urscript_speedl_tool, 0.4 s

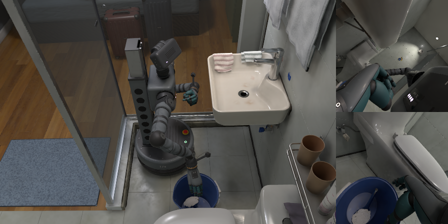R 52 1513 823, -2 100 9, 24 9 -97, 96, tips 3 -8 123, 21 105 124, 4 106 126, -13 101 122, -28 86 109. L 1 1242 1259, -76 -16 -63, -65 23 72, 0, tips 21 -44 81, 17 -50 124, 6 -43 75, -10 -40 66, -22 -39 59. Camera 1903, -6 73 68, 100 8 0

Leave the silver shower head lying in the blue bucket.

speedl(in_tool([0.002, -0.017, -0.053, 0.09, 0.01, 0.00]), a=5) # right
rq_move(1) # right
set_thumb([0.000, 0.000, 0.000]) # right
set_index([0.000, 0.000, 0.000]) # right
set_middle([0.000, 0.000, 0.000]) # right
set_ring([0.000, 0.000, 0.000]) # right
set_little([0.000, 0.000, 0.000]) # right
speedl(in_tool([0.000, 0.000, 0.000, 0.00, 0.00, 0.00]), a=5) # left
rq_move(255) # left
set_thumb([0.000, 0.000, 0.000]) # left
set_index([0.000, 0.000, 0.000]) # left
set_middle([0.000, 0.000, 0.000]) # left
set_ring([0.000, 0.000, 0.000]) # left
set_little([0.000, 0.000, 0.000]) # left
